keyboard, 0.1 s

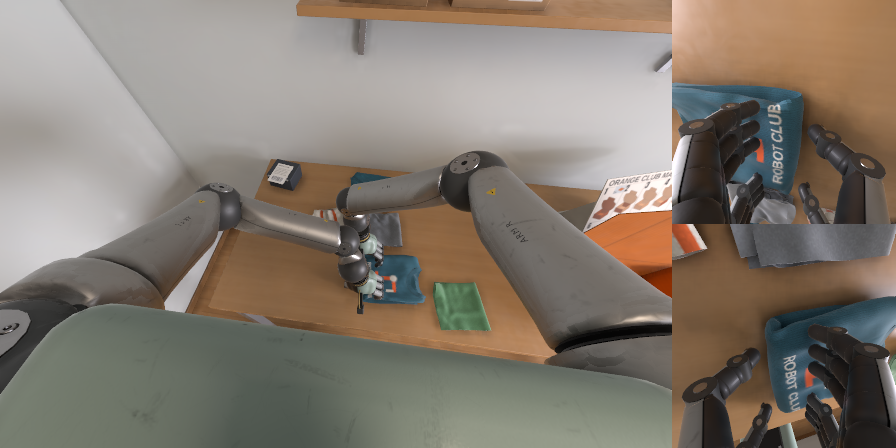R 114 758 333, 24 96 -11, 96 -25 -10, 52, tips 0 -35 145, 23 34 147, 0 34 146, -23 34 147. L 102 760 223, 26 97 4, -96 25 14, 51, tips 0 35 145, 23 -34 147, 0 -34 147, -23 -34 147. Base. Head 7 57. Camera 1623, 0 84 54, 100 0 0

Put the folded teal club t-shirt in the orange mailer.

R> f3 x4 thumb 0 3 0 index 0 -1 0 middle 0 -2 0 ring 0 -2 0 L> f4 x4 thumb 0 -3 0 index 0 1 0 middle 0 1 0 ring 0 3 0
